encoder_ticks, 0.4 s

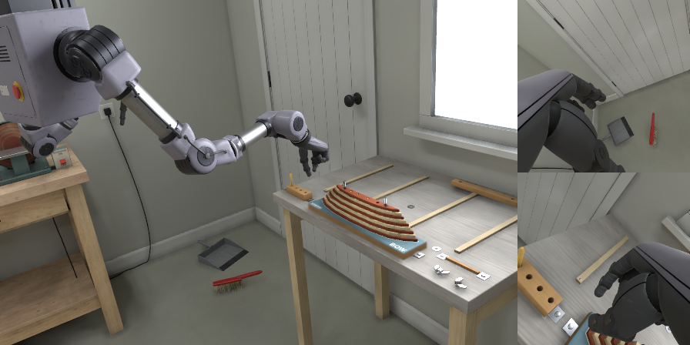R joints 23 13 74 12 -61 1, 611 -383 122, 0 0 -100, 100 -8 0, 11, tips 14 28 125, 22 65 126, 5 44 74, -11 40 66, -27 38 59. L joints 4 31 130 26 -92 18, 459 354 294, 1 0 -100, -100 1 -1, 96, tips 15 12 123, 26 -105 124, 5 -106 125, -16 -106 122, -39 -100 104. Torso joints 657. Base. Camera -502 -1165 661, 69 63 -36, 64 -76 -13
2313,2198,2891,2182,1359,2059,11,14,28,125,22,65,126,5,44,74,-11,40,66,-27,38,59,2096,2400,3524,2341,1000,2258,96,15,12,123,26,-105,124,5,-106,125,-16,-106,122,-39,-100,104,657,0,0,2048

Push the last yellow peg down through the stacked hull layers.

2370,2058,2791,2025,1405,2104,12,15,28,125,22,65,126,5,44,74,-12,41,66,-27,38,59,2096,2402,3524,2343,1002,2259,96,15,12,123,26,-105,124,5,-106,125,-16,-106,122,-40,-100,104,657,0,0,2048
